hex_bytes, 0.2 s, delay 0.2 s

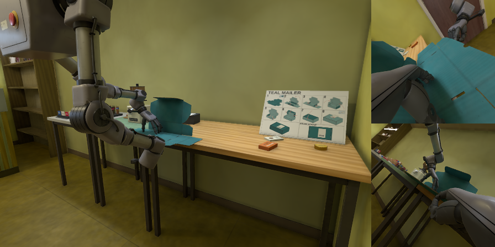R -175 388 965, -1 74 67, -1 -67 74, 0, tips 33 78 95, 26 109 121, 5 40 64, -11 38 59, -27 36 54. L -239 316 1225, 5 100 4, -87 2 50, 96, tips 15 13 122, 26 -105 124, 5 -108 125, -16 -106 122, -40 -102 103. Base. Camera 1110, 0 21 98, 100 2 0

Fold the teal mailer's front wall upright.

7ED8FE7738B589873DFFF80080080080280F7FA80080080080080080080080080080080080080080080012680080080080080080080080E803800800800800800800800800800
